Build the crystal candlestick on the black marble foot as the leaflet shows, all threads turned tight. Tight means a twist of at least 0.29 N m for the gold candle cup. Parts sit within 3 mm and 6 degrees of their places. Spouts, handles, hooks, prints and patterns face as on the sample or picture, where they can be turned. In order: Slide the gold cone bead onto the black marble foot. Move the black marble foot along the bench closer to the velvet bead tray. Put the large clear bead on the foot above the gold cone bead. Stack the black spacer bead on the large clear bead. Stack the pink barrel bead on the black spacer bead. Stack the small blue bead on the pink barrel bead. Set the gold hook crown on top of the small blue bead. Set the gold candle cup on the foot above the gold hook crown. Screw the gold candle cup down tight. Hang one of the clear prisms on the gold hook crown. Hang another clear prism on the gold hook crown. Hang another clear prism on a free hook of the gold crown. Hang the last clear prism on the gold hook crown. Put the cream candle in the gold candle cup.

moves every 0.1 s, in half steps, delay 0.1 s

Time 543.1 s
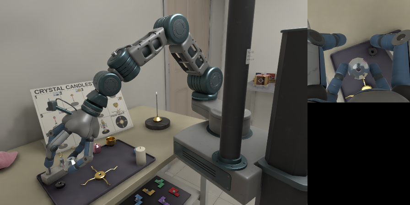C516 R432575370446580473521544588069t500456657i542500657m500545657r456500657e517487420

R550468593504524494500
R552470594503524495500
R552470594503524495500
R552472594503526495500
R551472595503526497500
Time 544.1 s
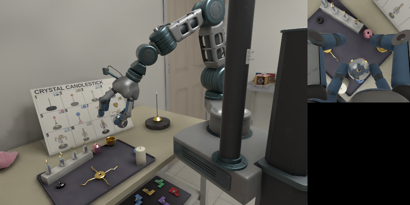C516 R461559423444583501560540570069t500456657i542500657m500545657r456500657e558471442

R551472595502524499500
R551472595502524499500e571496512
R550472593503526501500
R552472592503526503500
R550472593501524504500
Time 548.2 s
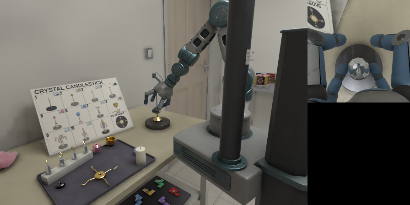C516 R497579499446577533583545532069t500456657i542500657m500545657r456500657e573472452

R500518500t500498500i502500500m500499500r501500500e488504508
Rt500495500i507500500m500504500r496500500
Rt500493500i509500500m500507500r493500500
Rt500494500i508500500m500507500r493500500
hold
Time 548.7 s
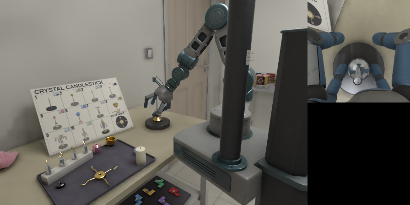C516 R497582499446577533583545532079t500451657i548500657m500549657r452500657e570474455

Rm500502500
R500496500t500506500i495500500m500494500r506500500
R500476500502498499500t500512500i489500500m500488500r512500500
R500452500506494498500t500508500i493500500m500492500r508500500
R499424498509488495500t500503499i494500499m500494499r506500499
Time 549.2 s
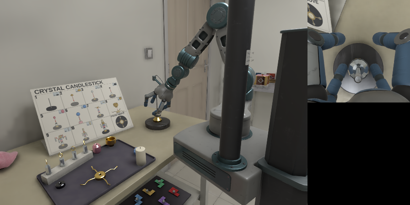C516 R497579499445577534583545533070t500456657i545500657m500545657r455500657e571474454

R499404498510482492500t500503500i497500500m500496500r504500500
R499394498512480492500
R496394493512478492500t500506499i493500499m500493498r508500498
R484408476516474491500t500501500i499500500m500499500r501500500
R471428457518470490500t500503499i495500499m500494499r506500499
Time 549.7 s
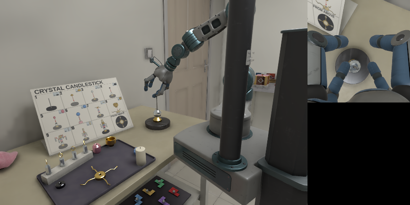C516 R496551497445577532577533554056t500462657i538500656m500538656r463500656e588470443

R459458434518470490500t500498501i501500501m500502501r497500501
R449484416516472491500
R444506409516476491500
R444518407514478491500e456496515
R444524407514478491500
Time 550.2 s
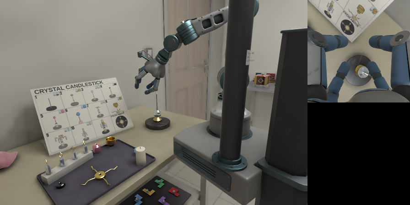C516 R483548476444577530564517575059t500460657i539500657m500539657r461500657e585469445

R446526408515478493500
R444526409515476493500
R444526409515476493500
R446526408515478493500
R446526408513478494500
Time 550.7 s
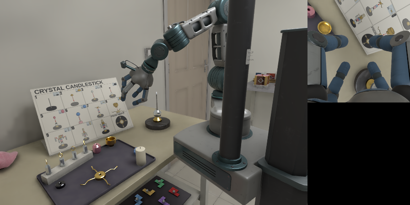C516 R470554454443577529549503587060t500460657i539500657m500539657r461500657e570470445

R446526408513478494500
R446526408515478493500
R444526407515476495500
R444526409513476496500
R447524410513478494500
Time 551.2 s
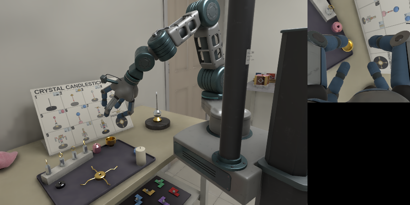C516 R455561429443577527530489595060t500460657i539500657m500539657r461500657e548473437

R446524408515478493500
R444526409515478495500
R446526408513476496500
R447524410513476496500
R446524408515476495500
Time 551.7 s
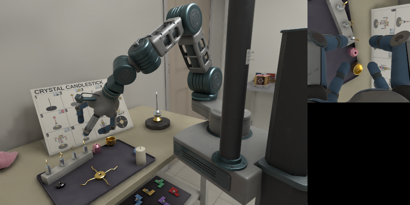C516 R440567405442578525509475597060t500460657i539500657m500539657r461500657e529480422

R446526408515478495500
R446526408513478496500
R447528410511480496500
R448530412511482496500
R449536416513480496500
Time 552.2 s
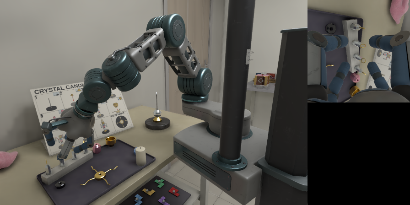C516 R425575381442578524489463592060t500460657i539500657m500539657r461500657e512490404

R456540426513478496500
R470538449509482497500
R483532474506488498500
R493520492502492499500
hold
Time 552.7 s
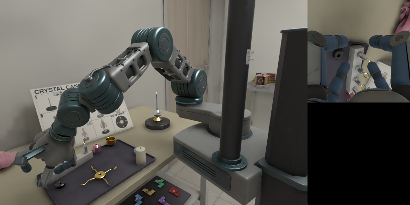C516 R417585367442578522473456586060t500460657i539500657m500539657r461500657e501500389

hold
hold
R504508518500498500500
R506518536500496500500t500504499i495500499m500495499r505500499
R508530548500494500500t500503500i498500500m500497500r503500500
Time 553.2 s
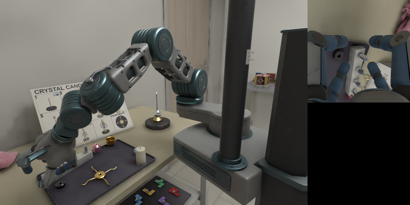C516 R417586369441578522472455585060t500460657i539500657m500539657r461500657e501500391

R506542542500492500500t500503499i496500499m500496499r504500499
R504544526t500499501i501500501m500501501r499500501
R503538509t500502499i496500499m500496499r504500499
R502532499t500499501i501500501m500501501r499500501
R500528500t500503499i496500499m500496499r504500499
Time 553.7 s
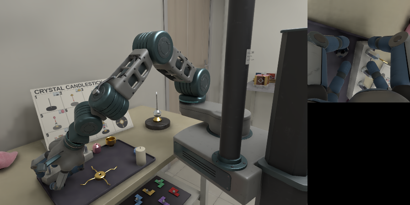C516 R418597376440578519469455584052t500464657i535500657m500535657r465500657e501502395

R500518500t500503501i497500501m500497501r503500501
R504510501t500503500i499500500m500499500r501500500
R506506500t500502500i496500499m500496499r504500499
R504508501500500500500t500502500i495500499m500495499r504500499
Rr505500499
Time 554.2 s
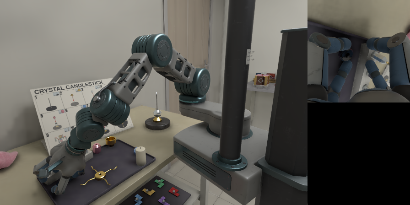C516 R419599376440578519469456584045t500468657i532500657m500532657r468500656e501504394

hold
R501502502t500501500
R501492502
R503468503
R504440507500502500500
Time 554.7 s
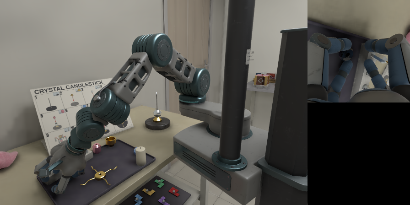C516 R419598376440578519469456584041t500468657i528500656m500528656r469500657e501503394

R517422526500504500500r503500499
R529418549500506500500t500502499
R542428570500508500500
R553444584
R556460591502506499500
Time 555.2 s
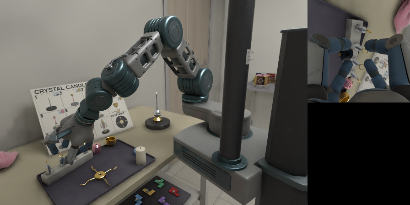C516 R426579387441578521473456586041t500468657i528500656m500528656r469500657e510491404

R557466595501506497500
R558468592499506498500
R559470594500506500500
R559470596502508499500
R557470595
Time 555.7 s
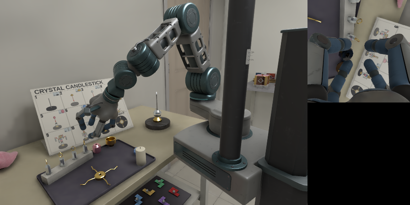C516 R442570412442578524477456587041t500468657i528500656m500528656r469500657e527479422

R556468593499506498500
R559468594499506498500
R559468594500506500500
R556468593502506499500
R556468593502506499500
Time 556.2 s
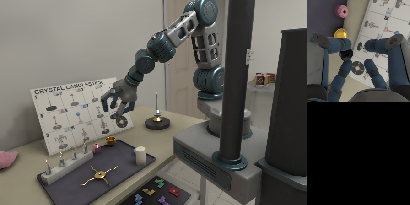C516 R459561439443578527481456588041t500468657i528500656m500528656r469500657e551471441

R556470593499506498500
R559470594499506498500
R559468594500506500500
R558468592500506500500
R556468593500506500500
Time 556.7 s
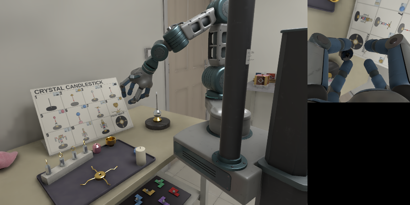C516 R475552464445578530486456589041t500468657i528500656m500528656r469500657e574469448

R557470595502506499500
R557472595502506499500
R556478591500506500500
R554484585
R544492570500504500500
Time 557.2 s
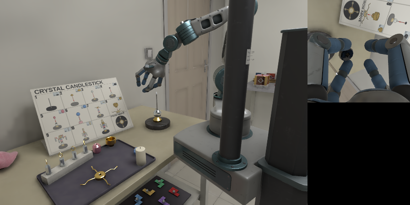C516 R489546486446578533490455589041t500468657i528500656m500528656r469500657e587470445

R531496549
R513500525
hold
R500500500
hold
hold
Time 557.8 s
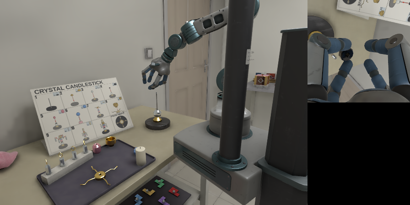C516 R494545495446578533491455589041t500468657i528500656m500528656r469500657e589470442

hold
R508500506
R518502511
R523504511
R522508509
R516512509
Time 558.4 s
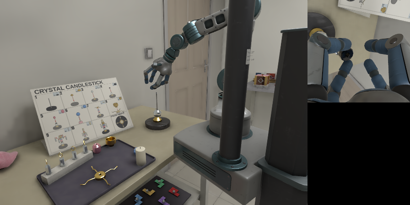C516 R498546497446578533491455589041t500468657i528500656m500528656r469500657e591470441

R511516507
R505518503
R502520499
R500520500
R500524500r503499499
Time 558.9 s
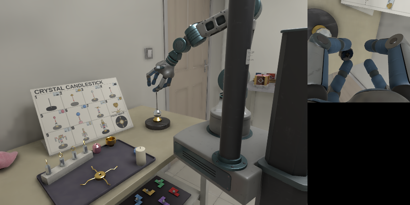C516 R500550498446578533491455589041t500468657i528500656m500528656r469500657e590470441

R500530500r503499499
R498540501r503499499
R500554500r503499499
R500566500r503499499
R500568500r503499499e463508529
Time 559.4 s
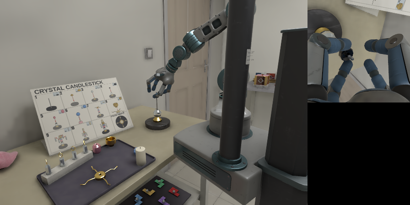C516 R500560498447578533491455589041t500468657i528500656m500528656r469500657e585469444

R500566500r503499499e463512527
R503552497r503499499e468512519
R499538498r502499500e479510513
R500518500t500501500r501500500
Rt500499500i501500500m500501500r499500500
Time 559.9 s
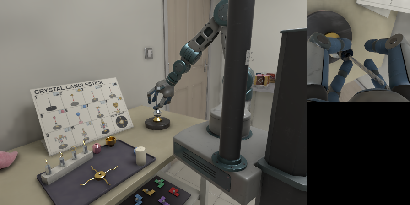C516 R499575498447578533491455589041t500468657i528500656m500528656r469500657e576472450

R500498500t500496500i504500500m500504500r497500500
Rt500494500i506500500m500506500r495500500
Rt500493500i508500501m500508501r493500500
Rt500496500i507500501m500507501r496500500
R502498499t500495500i509500501m500509501r494500500
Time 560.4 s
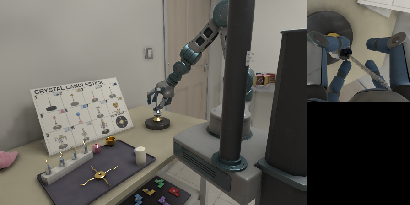C516 R500576498446578533491455589051t500463657i533500656m500533656r464500657e576472450

R516486491496500499500t500495500i508500500m500508500r494500500
R534474480489500499500i506500500m500506500r495500500
R555470463483500499500
R563474448479500501500
R529480429473500501500
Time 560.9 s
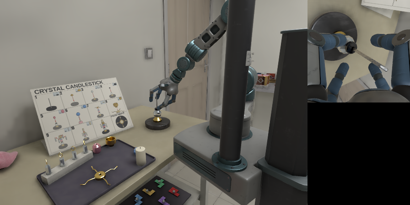C516 R506571493447580528491462592067t500456657i543500657m500543657r457500657e585471445

R482486420468500500500
R441496423470500497500
R421502427473500496500
R412502432476500497500
R411502435477500499500
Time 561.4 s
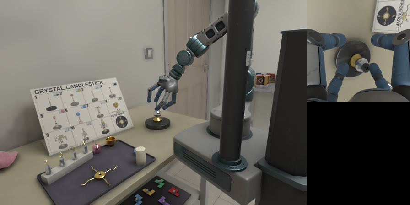C516 R501569474447585508491485599068t500456657i543500657m500543657r456500657e587470444

R413504434477500499500
R413502434478500499500e429512515
R413502434480500498500
R417502433480500498500
R411504437479500501500
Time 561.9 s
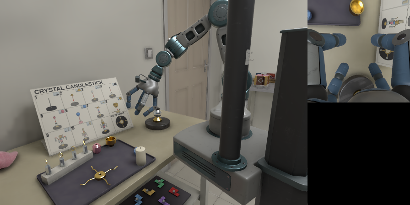C516 R477569456449586491492506600068t500456657i543500657m500543657r456500657e568472450

R411504437479500501500
R415502435478500499500
R415502434476500497500
R413504434476500497500
R413504436478500499500
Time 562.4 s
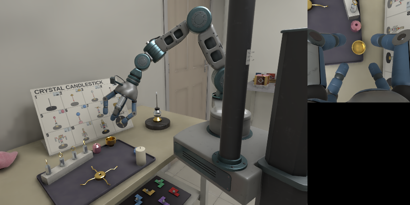C516 R454570438451583474492525596068t500456657i543500657m500543657r456500657e546477452

R418512439478500499500
R427522446478502499500e427542501
R448530463483502499500
R472532480490500501500
R489520493
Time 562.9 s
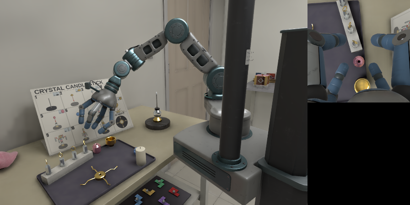C516 R434575423453578459494543590068t500456657i543500657m500543657r456500657e525487453

hold
R503500501
hold
hold
hold
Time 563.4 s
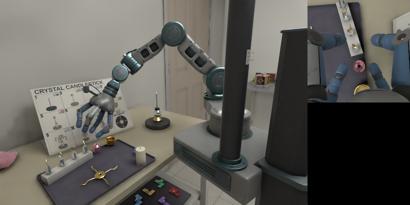C516 R433577422452577458493545589068t500456657i543500657m500543657r456500657e522488453

R501518502
R501536502
R498552501
R498558501
R500550500
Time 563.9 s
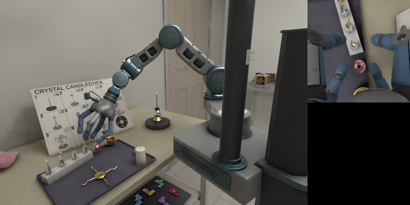C516 R432586422453577458493545589068t500456657i543500657m500543657r456500657e520491453

R501538502
R500528500
R502524499t500505500i495500500m500495500r506500500
R503516501t500511500i489500500m500489500r512500500
R506510504t500511500
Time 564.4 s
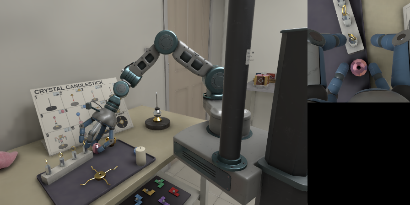C516 R433595422452577458493545589064t500458657i541500657m500541657r459500657e515496454

R504508505t500501500i497500500m500497500r503500500
R503506503t500499500i498500499m500498499r502500499
R503506503
R503504501r502500499
R502498499
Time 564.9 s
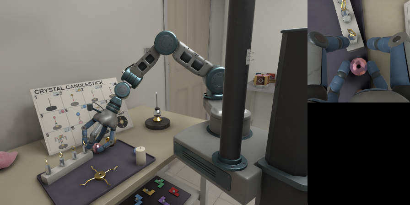C516 R433596423452577458493545589053t500464657i534500656m500535657r465500657e515497454

R500486500499502498500
R502462499499506498500
R506438504501512496500
R515422514504524492500
R530420528505532490500
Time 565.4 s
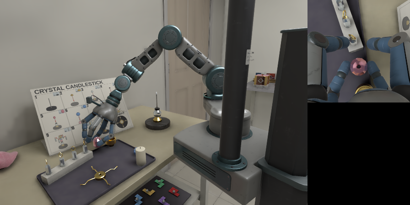C516 R435584425451579463504544590053t500464657i533500656m500536657r465500657e522489452

R546428544503536491500
R559440558504538492500
R566450566504538492500
R571454567504536492500
R571456569503536497500
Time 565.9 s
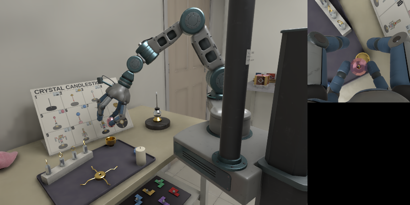C516 R450569440448583483536540584053t500464657i533500656m500536657r465500657e545476450

R572456571504536499500
R574456570504534499500
R575458572502534499500
R573458573503534501500
R573458573503534501500
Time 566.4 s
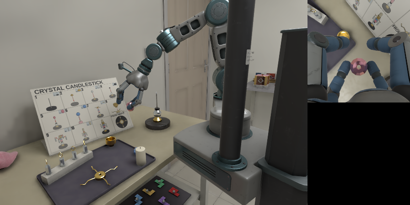C516 R468558457445583500559539571053t500464657i533500656m500536657r465500657e565471449

R572456571503536503500
R571458569502536506500
R571460569503536508500
R570462572503534508500
R570470570503530508500
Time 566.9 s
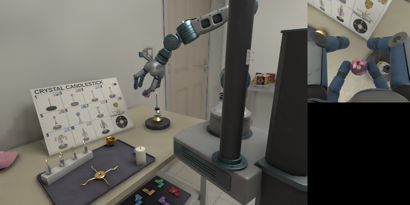C516 R487547476443580520576542549053t500464657i533500656m500536657r465500657e587469444

R567478568502526506500
R554488554501518504500
R538496538501510502500
R519500519
R506500506500500500500
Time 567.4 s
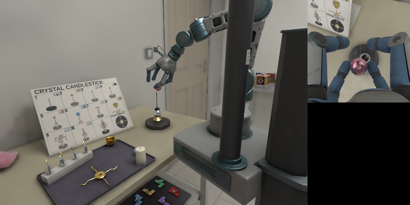C516 R502543491444577530582545536053t500464657i533500656m500536657r465500657e598470437

hold
R498500501
hold
hold
R494500513
R487500525
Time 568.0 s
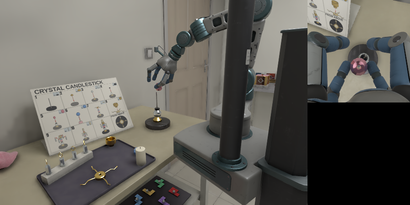C516 R502543491444577530582545536053t500464657i533500656m500536657r465500657e598470437

R485504532
R487508530
R490512520
R494514513
R497516505
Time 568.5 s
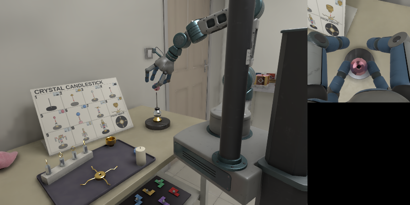C516 R499545498444577530582545536053t500464657i533500656m500536657r465500657e591469441

R501516502
R500518500
R502524499
R500538500
R500552500
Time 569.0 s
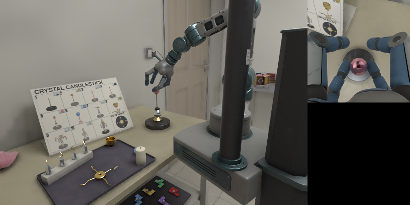C516 R498550498444577530582545536053t500464657i533500656m500536657r465500657e589469442

R500568500
R500574500
R502566499e470510525
R502548499e476510516
R501524497t500499500i502500501m500500499r500500499e489506510
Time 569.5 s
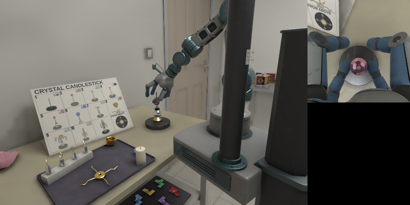C516 R498568499444578530582545536053t500464657i533500656m500536657r465500657e580471449

Rt500496500i506500501m500504500r496500500e494500502
Rt500494500i509500501m500506500r493500500
Rt500494500m500507501r493500501
hold
Rm500502501
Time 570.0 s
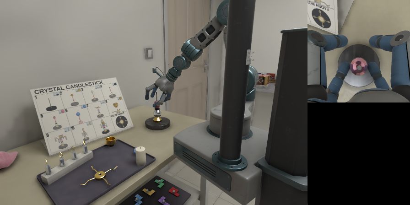C516 R498570498444577530582545536063t500459657i540500657m500541657r459500657e579471449

R502496499t500501500i499500500m500499500r501500500
R509480497499496498500t500504500i493500499m500494499r506500499
R520462491501492496500t500499500i500500501m500499500r501500500
R543450477501486491500t500500501i501500500
R561450463502478487500t500499500
